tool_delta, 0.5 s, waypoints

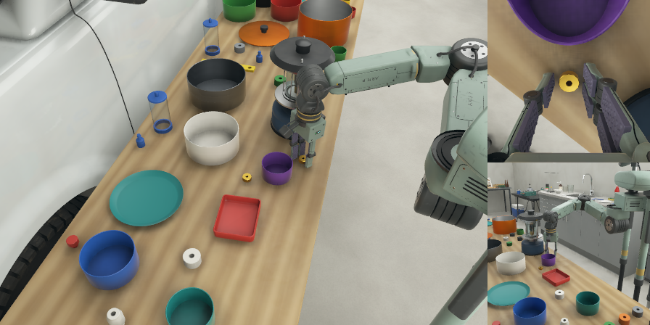R 158 824 834, 0 100 -1, -53 0 85, 37. Base. Camera 847, -1 71 70, 100 1 0

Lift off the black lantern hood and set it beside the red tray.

R496506309500499440524 B500500500
